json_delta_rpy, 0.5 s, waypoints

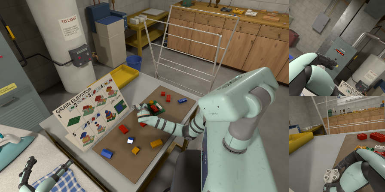R 486 -459 25, 71 -40 -57, -49 -87 0, 17, tips 13 18 105, 13 59 106, 5 37 62. L 508 207 496, 17 -98 -13, -98 -18 3, 81, tips 13 10 103, 18 -89 104, 3 -89 105. Base. Camera 228 335 893, 19 -71 -68, -97 -24 -1

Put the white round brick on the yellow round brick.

{"right": {"position": {"x": -12.0, "y": -9.0, "z": 36.8}, "rotation": {"roll": 0.0, "pitch": 0.1, "yaw": 12.6}, "grip": 0.01, "thumb": {"thumb_x": 1.1, "thumb_y": 14.6, "thumb_z": -4.2}, "index": {"index_x": 2.2, "index_y": -15.3, "index_z": -4.7}, "middle": {"middle_x": 0.0, "middle_y": 0.1, "middle_z": -4.9}}, "left": {"position": {"x": 0.2, "y": 0.3, "z": -0.2}}}
